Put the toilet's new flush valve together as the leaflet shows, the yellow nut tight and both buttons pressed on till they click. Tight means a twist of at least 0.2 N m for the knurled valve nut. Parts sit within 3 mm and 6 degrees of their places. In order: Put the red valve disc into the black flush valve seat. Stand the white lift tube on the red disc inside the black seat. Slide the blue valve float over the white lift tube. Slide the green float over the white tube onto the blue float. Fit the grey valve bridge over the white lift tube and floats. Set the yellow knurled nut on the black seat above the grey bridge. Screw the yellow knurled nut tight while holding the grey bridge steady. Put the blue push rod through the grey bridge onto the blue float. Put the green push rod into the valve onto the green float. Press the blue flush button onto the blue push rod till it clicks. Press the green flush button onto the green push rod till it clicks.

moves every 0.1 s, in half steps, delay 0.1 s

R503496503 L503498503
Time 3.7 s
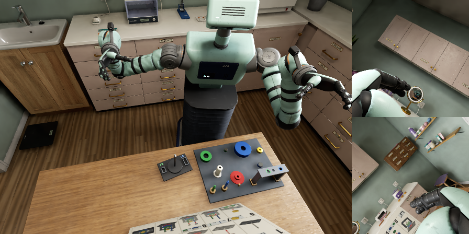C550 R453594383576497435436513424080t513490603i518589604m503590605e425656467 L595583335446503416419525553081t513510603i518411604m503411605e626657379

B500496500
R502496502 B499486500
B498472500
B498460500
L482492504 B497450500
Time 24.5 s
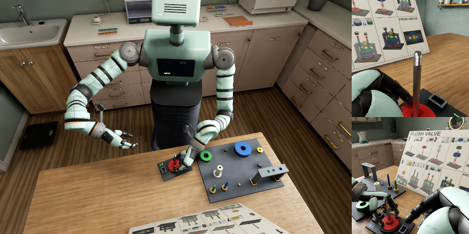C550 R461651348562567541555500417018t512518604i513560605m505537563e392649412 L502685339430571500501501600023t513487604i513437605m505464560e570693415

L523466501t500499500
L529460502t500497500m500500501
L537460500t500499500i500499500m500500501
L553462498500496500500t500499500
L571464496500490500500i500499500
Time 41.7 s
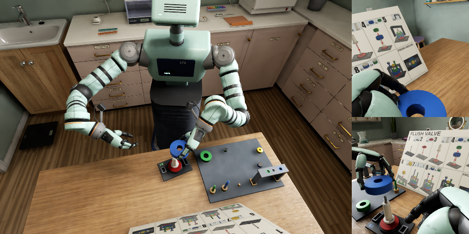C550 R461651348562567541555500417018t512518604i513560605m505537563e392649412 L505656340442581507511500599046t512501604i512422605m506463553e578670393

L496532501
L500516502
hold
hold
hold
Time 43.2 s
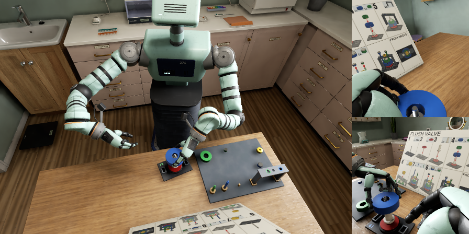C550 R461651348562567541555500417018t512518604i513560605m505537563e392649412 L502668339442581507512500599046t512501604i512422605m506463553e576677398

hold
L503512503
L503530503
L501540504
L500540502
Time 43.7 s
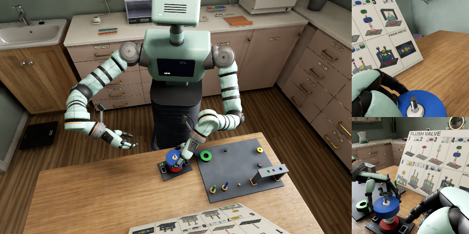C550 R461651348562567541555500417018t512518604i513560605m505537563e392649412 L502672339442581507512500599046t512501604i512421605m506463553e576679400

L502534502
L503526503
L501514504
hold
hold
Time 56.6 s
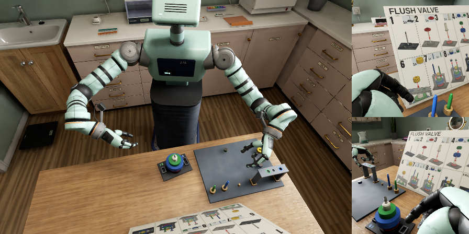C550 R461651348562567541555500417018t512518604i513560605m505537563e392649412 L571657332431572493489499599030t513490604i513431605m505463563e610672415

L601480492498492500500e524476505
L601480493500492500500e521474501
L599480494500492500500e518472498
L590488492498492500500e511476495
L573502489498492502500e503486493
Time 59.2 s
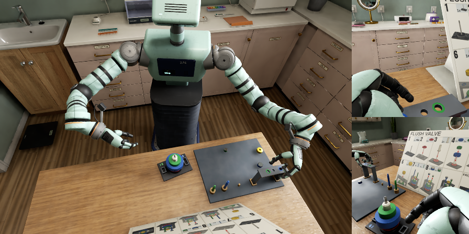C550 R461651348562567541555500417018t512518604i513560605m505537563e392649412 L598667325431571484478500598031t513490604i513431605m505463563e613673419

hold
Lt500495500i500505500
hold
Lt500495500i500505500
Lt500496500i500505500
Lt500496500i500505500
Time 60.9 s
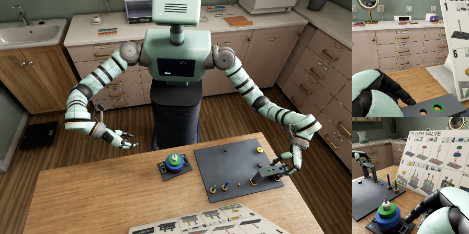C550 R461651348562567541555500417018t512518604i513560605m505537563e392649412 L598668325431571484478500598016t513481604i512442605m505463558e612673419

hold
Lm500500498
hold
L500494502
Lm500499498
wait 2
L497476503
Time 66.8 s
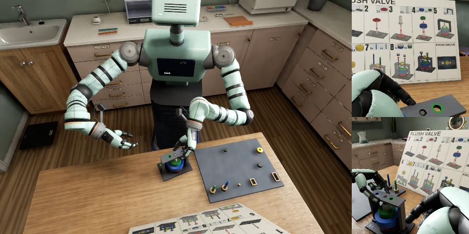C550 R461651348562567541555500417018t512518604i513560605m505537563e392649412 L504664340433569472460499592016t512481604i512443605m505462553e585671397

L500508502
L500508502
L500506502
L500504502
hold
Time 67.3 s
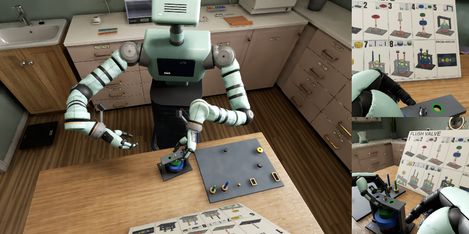C550 R461651348562567541555500417018t512518604i513560605m505537563e392649412 L504667340433569472460499592016t512481604i512443605m505462553e585673398

hold
Lt501484496i502515496
Lt500495499i501505499
Lt500501500i500499500
Lt500501500i500499500
Lt500502500i500498500
Lt500502500i500498500
Lt500505500i500494500m500500501
Li500494500m500501505
Lt501503500m500500505
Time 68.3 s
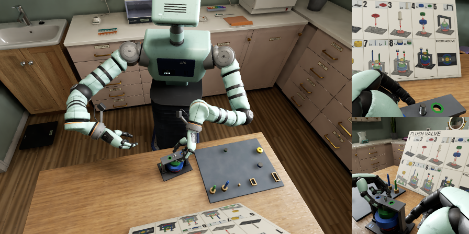C550 R461651348562567541555500417018t512518604i513560605m505537563e392649412 L504668340433569472460499592022t512485604i512438605m505462553e585673398

Lm500500505
L505494503m500500505
L514480507
L525466513500500498500
L538464516501502496500i501500500m500500501e532476497
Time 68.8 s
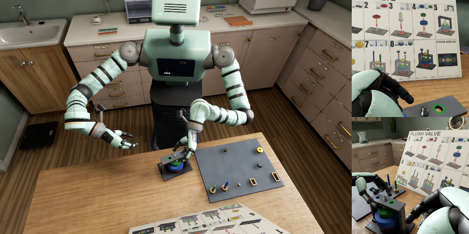C550 R461651348562567541555500417018t512518604i513560605m505537563e392649412 L505666341433569472460499592027t513488604i512434605m505463561e586672398

L555472516502504491500m500500501
L577482515504508483500
L596492517507510476500
L603496520506510474500
L605496521506512474500
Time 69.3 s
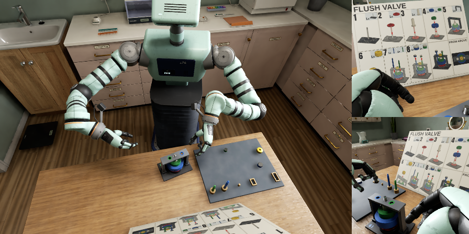C550 R461651348562567541555500417018t512518604i513560605m505537563e392649412 L527661345443579478466502594027t513488604i513434605m505463562e606662403

L605496521506512474500
L603498520506512472500
L603498520508512472500e559462554
L605498519508510472500e552464556
L605498519506510472500e546466559
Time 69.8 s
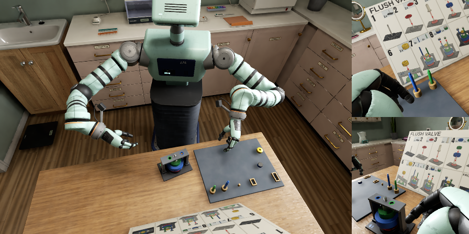C550 R461651348562567541555500417018t512518604i513560605m505537563e392649412 L553661350461591487477503597027t513488604i513434605m505463562e623653416

L603498520506512474500e538470559
L603498520508512473500e531472556
L603500520508510472500e526476553
L601500520506510472500e519486549
L594500518506510474500e513496540
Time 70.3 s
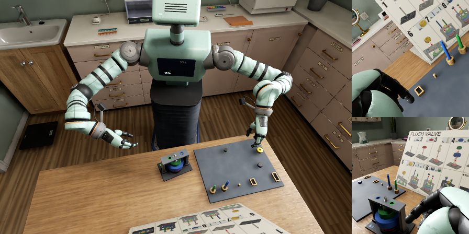C550 R461651348562567541555500417018t512518604i513560605m505537563e392649412 L586662356487599497489502599027t513488604i513434605m505463562e635644436

L573500514506506480500
L545500510503504487500
L522498505
hold
hold
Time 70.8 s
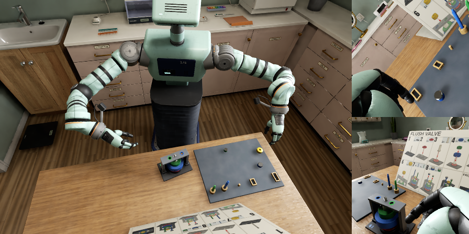C550 R461651348562567541555500417018t512518604i513560605m505537563e392649412 L600662358499600500495500600027t513488604i513434605m505463562e636645441

hold
Lt500501500i500498500
Lt500505501i501493501m499500510
Lt500513501i504485501m499492527
Lt500519500i504484500m499468540
Lt500517498i505485498m501449532
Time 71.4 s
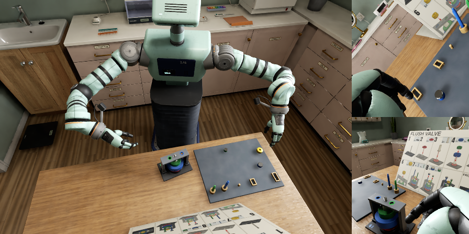C550 R461651348562567541555500417018t512518604i513560605m505537563e392649412 L600662358500600500495500600049t513500606i516420606m504456590e636644441

Li504491498m501460516
Lm501476502
Lm501490499
hold
hold
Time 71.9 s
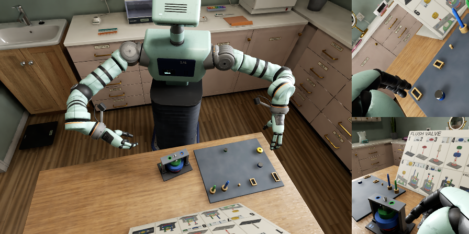C550 R461651348562567541555500417018t512518604i513560605m505537563e392649412 L600662358500600500495500600081t513510603i520411604m506412605e636644441

L499508504t500494501i500502501m500503500
L499520504t500488501i500507501m500509500
L500524502t500485501i500512501m500512500
L500524502t500488500i500511500m500512500
L499526504t500489500m500512500
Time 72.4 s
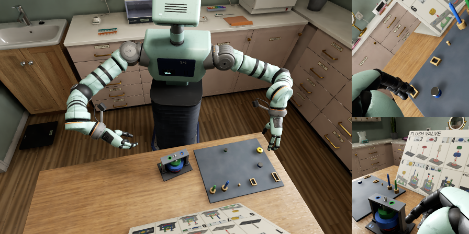C550 R461651348562567541555500417018t512518604i513560605m505537563e392649412 L600667358499600500495500600064t513497605i520421607m506421605e635647442

L499526504t500493500i500507499m500512500
L500524502t500492500i500511500m500510500
L500524502i500511500m500505500
L499524504i500505500m500503500e492526500
L499524504t500500499e489528498
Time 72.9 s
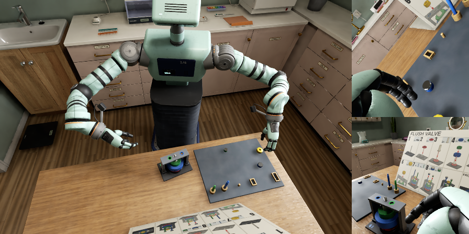C550 R461651348562567541555500417018t512518604i513560605m505537563e392649411 L600676359499600500495500600038t513486605i520435605m506435605e634655444

L498524502500500498500t500495499i500502499m500504499
L498526502t500499500i500501500m500501500
L501526504t500495500i500503500m500502500
L500524502t500502501i500500501m500499501
L498526502t500502500m500499500
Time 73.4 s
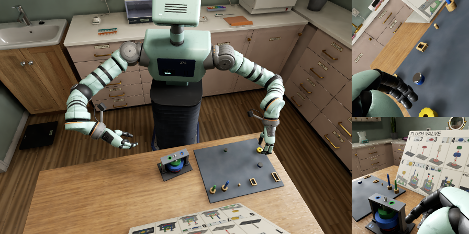C550 R461651348562567541555500417018t512518604i513560605m505537563e392649411 L600683359500600500495500600033t513483604i520437605m506438605e632659445

L498526502i500499500
L500514502t500501500
hold
L498498502
Lt500497500i500503500m500502500
Lt500495500i500505500m500505500
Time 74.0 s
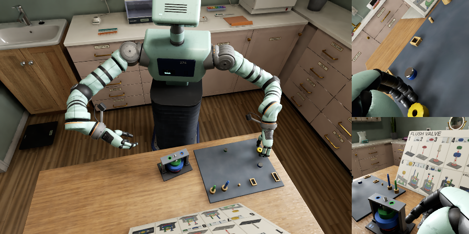C550 R461651348562567541555500417018t512518604i513560605m505537563e392649411 L600688359500600500495500600035t513485604i520437605m506437605e631663447

L500496502t500495500i500505500
Lt500495500i500505500m500505500
Lt500496500i500505500m500505500
Lt500496500i500505500m500505500
Lt500496500i500506500m500505500
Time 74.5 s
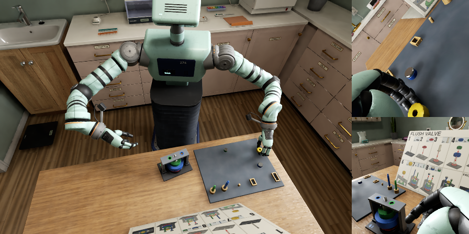C550 R461651348562567541555500417018t512518604i513560605m505537563e392649411 L600688359500600500495500600022t513479605i520443606m506444605e631663447

Lt500499500i500501500m499500500
Lt500494498i500503499m500501499
Lt501489497i499504498m500503498
Lt501487496i499506498m500505498
hold
Li499507498m500506498
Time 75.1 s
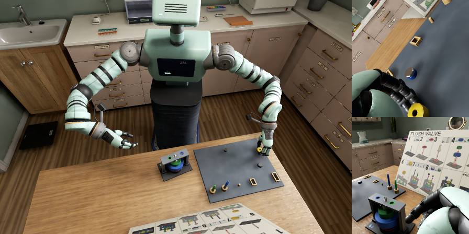C550 R461651348562567541555500417018t512518604i513560605m505537563e392649411 L600688359500600500495500600019t513477604i520445605m505445605e631663447

Lt501489497
hold
L498494502
L497478503
L490462500
L464460494500504500500
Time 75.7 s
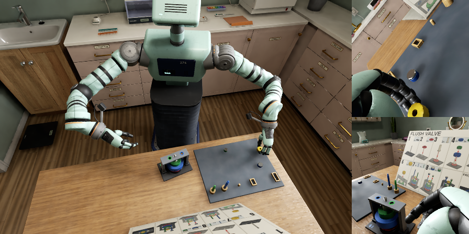C550 R461651348562567541555500417018t512518604i513560605m505537563e392649411 L600685359500600500495500600019t513477604i520445605m506445605e632662446

L434464488500508500500e494486446
L414466485500510500500e485490432
L404468483500512502500e478490421
L401468481500512502500e469492417
L399468482498512502500e460496415
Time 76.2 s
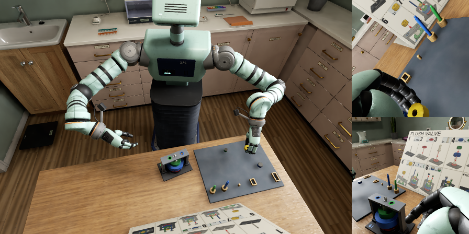C550 R461652348562567541555500417018t512518604i513560605m505537563e392649411 L579677355501600501503499600019t513477604i520445605m506445605e629656431

L399466482498512500500e454496414
L400468484500512502500e444498414
L399468482500512502500e436496418
L399468482498512502500e431494421
L399468482498512502500e428494426
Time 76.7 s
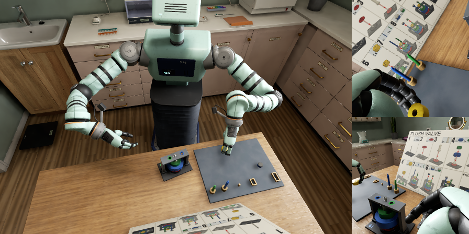C550 R461651348562567541555500417018t512518604i513560605m505537563e392649412 L551668349501600500514500599019t513477604i520445605m506446605e616654408

L402468483500512500500e423490431
L402468483500510500500e419488440
L402468483498510502500
L402468483498512502500
L402470483498512502500
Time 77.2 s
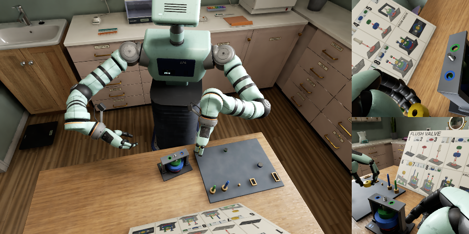C550 R461651348562567541555500417018t512518604i513560605m505537563e392649412 L520660343501600501525499597019t513477604i520445605m506446605e590648387

L406474482498512502500
L414480485498512502500e419496477
L445502492
L479522497
L496518501
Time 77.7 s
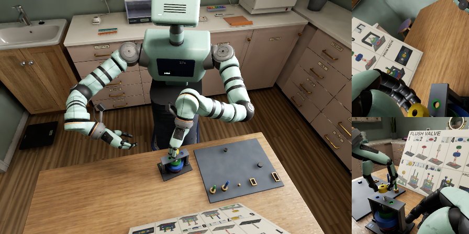C550 R461651348562567541555500417018t512518604i513560605m505537563e392649412 L501659339500600500533500595019t513477604i520445605m506446605e573647382

hold
hold
L502498502
hold
L504502501
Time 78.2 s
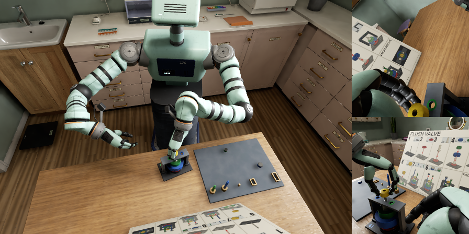C550 R461651348562567541555500417018t512518604i513560605m505537563e392649412 L501660339500600500533500595019t513477604i520445605m506446605e573648382

L505506503
L505506503
L503504503
L503504503
L502506502
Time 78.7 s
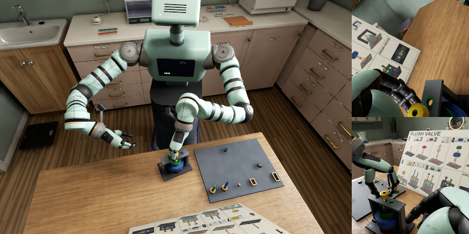C550 R461651348562567541555500417018t512518604i513560605m505537563e392649412 L502662339500600500533500595019t513477604i520445605m506446605e574650383

L502506502
L501506504
hold
hold
R518514488502504498500t500498500i500503500 L502500502
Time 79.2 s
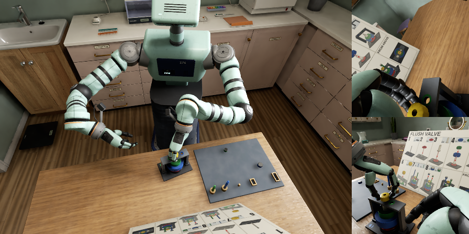C550 R461651348562567541555500417018t512518604i513560605m505537563e392649412 L502663339500600500532500595019t513477604i520445605m506446605e574651383

R535532472503508495500 L502500502500508500500
R548546460505512493500 L502500502502542500500
R559554452505516493500 L502500502502578500500
R563558453504518491500 L502500502500594500500e507524511
R561556460504518491500 L500500502500596502500
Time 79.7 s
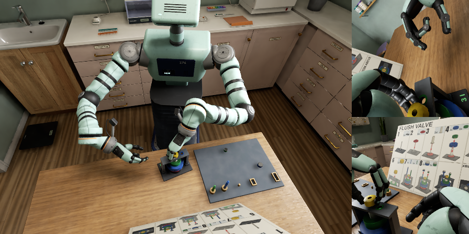C550 R474665336571560536546500411021t512516604i513563605m505537563e403658406 L502664339501600500574499567019t514477604i520445605m506446605e576654385

R550544474503514493500 L500500502500598502500
R539532491502508498500 L501500504498598502500e467492491
R533526501 L501500504500598502500
R530522506 L500500502500598500500
R527518510 L501500504500598500500
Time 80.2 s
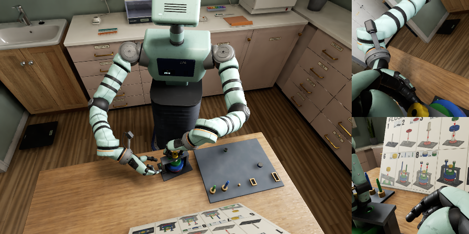C550 R485675333575558533540501408021t512516604i513563605m505537563e411664405 L502664339500600500598500480019t513477604i520445605m506446605e568649382

R523512511 L501498504500596500500
R514506507 L501498504498598500500
Rt501502500i500498500 L501498504498592500500t500491498i499505499m500504499
Rt501505500i500496500 L503498503500558500500t500497500i500502500m500501500
L503498505500516498500t500501500i500499500m500499500
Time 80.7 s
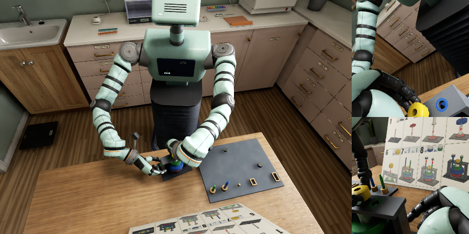C550 R488677334575558533540501408018t513518604i513562605m505537563e412665405 L502664339499600501554501416019t514477604i520445605m506446605e546631380

R502496502i500496500 L505498505498466498500t499501500m500499500
Rt500503500i500496500 L505498503498422498500t499501500i500498500m500498500e584578497
L505498503500402500500t500502500i500497500m500497500
Rt499503500i499496500 L503496503500394502500t501504500i500495500m500496500
Ri499496500 L503496503500392502500i500497500m500496500
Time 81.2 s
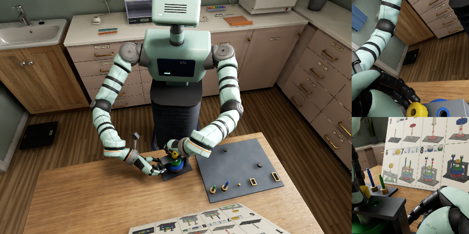C550 R489677334575558533540501408011t513523604i513556605m505537562e412665405 L502664339501600500595499469026t513480604i520441605m506442605e565647381

Rt500503500i500496500 L502496502498392502500t500502500i500498500e560548521
Rt500503500i501495500 L500496502498392502500i500499500
Ri501495500 L500496502500394502500t499501500e533516511
R500500502i500497499 L501496504500394502500
R500502502t501516495i502484494m500500498 L501498504500394502500t500498500i500502500m500501500
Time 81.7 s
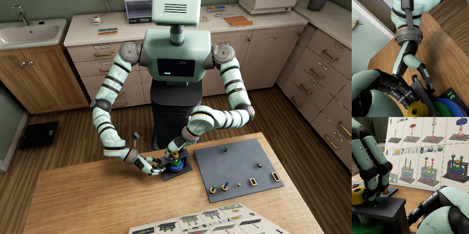C550 R489677334575558533540501408007t513525604i513553606m505537562e412665405 L502664339501600501581499558031t513483604i520439605m506439605e577653385

R501504504t503528488i505473486m500500497 L498496502500394500500t500495500i500506500m500505500e481478488
R498506502t504534482i507468481 L498496502500396500500
R498506502t504532483m500500497 L498496502498428500500t500496500i500506500m500505500
R500508502500500500500t503533483i507468481 L500496502498468500500t500496500i500501500m500505500
Rt503532483m500500497 L500496502500492500500t500501500m500505500
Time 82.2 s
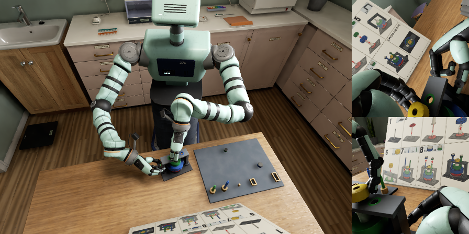C550 R488678334575557532540500408004t515527604i513551605m505537559e412666405 L502664339500600500510500600022t512478605i521444606m506444605e572646382

L500498502502504500500t500499500i499503500m500501500
Lt501495499i499506499m500502499
Rt502532483m500500498 L500498500500502500500t501490498i499507498m499504498
Lt501489498i499507498m499505498
Lt501492498m500503499
Rm500500498 Li499505499
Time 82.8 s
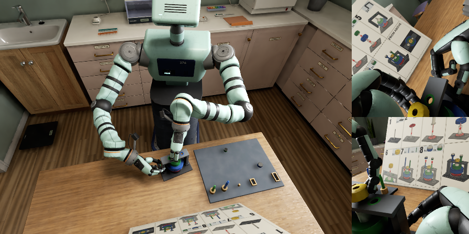C550 R489678334575557532540500408004t515527604i513551605m505537554e412666405 L502664339500600500512500599020t512478604i520445606m505446605e572646382

hold
hold
Rm500501499 L502498502
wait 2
L500498500500546500500
L500498500500592500500
L502498502500604500500t501491498i499507498
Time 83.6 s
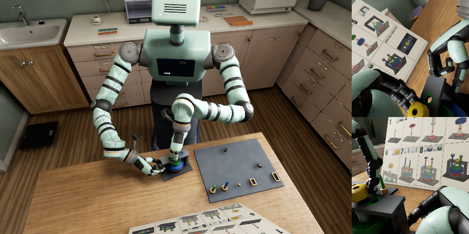C550 R488678334575557532540500408004t515527604i513551605m505538553e412666405 L502664339500600501536499593019t512477604i520445606m506446605e576650383

L502498502500606502500t501490498m500504499e509526512
L500498502500606502500t501490497i499509497m500505498
L500498502500606502500
L500498502500606502500e456488487
L500496502500608500500
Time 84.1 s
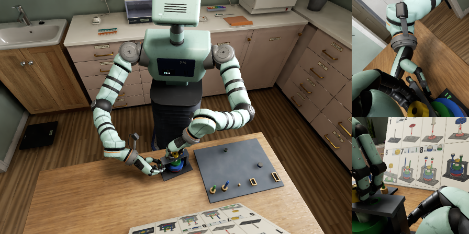C550 R488678334575557532540500408004t515527604i513551605m505538553e412666405 L502664339500600501596499529019t513476604i521444606m506445605e576652384

Rt501532483 L501496504500606500500t501491498
L501496504500606500500
L503496503500608500500
L503496503500600500500t502493498i499506498m500504498
L501494504498562500500t501497500i500502500m500501500
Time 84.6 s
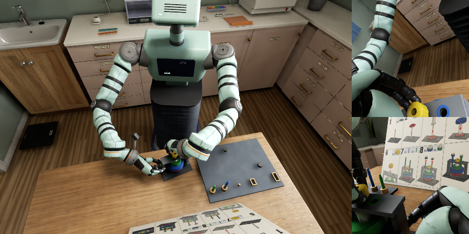C550 R489678334575557532540500408004t515527604i513551605m505538553e412666405 L502664339499600501567501426019t511476604i521445605m506445605e549633380

L503494503498518498500t501500500i500499500m500499500
L503494503500468498500t500501500i500498500m500498500
L503496503500426498500t500501500i500498500m500498500
L504498501500404500500t500502500i500497500m500497500e592578506
L504498501500394502500t500504500i500495500m500495500
